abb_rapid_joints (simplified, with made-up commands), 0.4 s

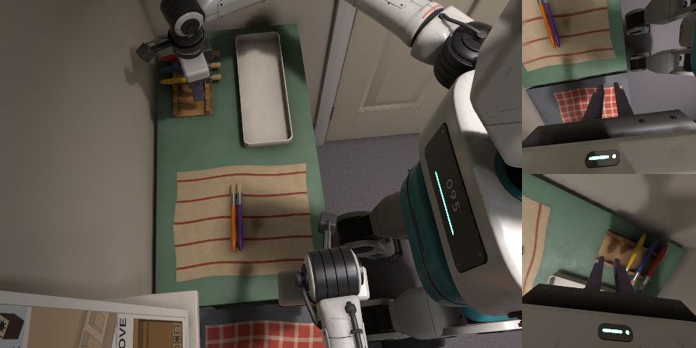R joints 87 55 -82 79 83 -93 10, 544 -396 849, 7 -5 -100, 24 -97 7, 23. L joints 99 34 -87 122 100 -93 -4, 345 99 892, 1 0 -100, -100 4 -1, 24. Torso joints 264. Base. Camera 423 176 1674, -1 -39 -92, -99 10 -3
T_ROB_R: MoveAbsJ [86.7,55.1,-81.6,79.0,82.6,-92.6,9.6], v10, fine, tool0;
T_ROB_R: g_MoveTo 23.2;
T_ROB_L: MoveAbsJ [99.1,33.9,-87.1,121.6,100.3,-92.7,-4.2], v10, fine, tool0;
T_ROB_L: g_MoveTo 23.8;
Set_torso [264.2];
Set_base [0.0,0.0,0.0];

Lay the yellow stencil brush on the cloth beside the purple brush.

T_ROB_R: MoveAbsJ [86.7,50.6,-80.2,57.5,83.9,-94.7,5.9], v300, fine, tool0;
T_ROB_R: g_MoveTo 26.1;
Set_base [-0.2,0.0,0.0];
